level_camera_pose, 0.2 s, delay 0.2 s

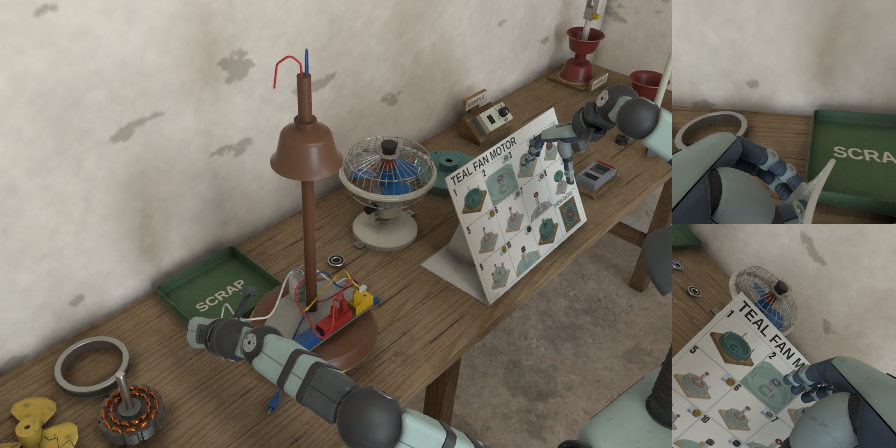R 416 747 1135, 0 100 0, -60 0 80, 81, tips 13 -10 103, 18 89 104, 3 90 105, -11 90 102. L -229 967 919, 18 73 66, 98 -7 -20, 7, tips 13 -29 104, 20 -48 105, 5 -49 105, -8 -36 47. Camera 1060, 0 61 79, 100 0 0
R604687534500600500440500580081t500500500i500500500m500500500r500500500 L443742480518573566598493480007t500500500i500500500m500500500r500500500

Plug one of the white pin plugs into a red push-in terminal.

R604687534500600500441500580081 L446736476504559581596474514000t502486495i498508497m499507497
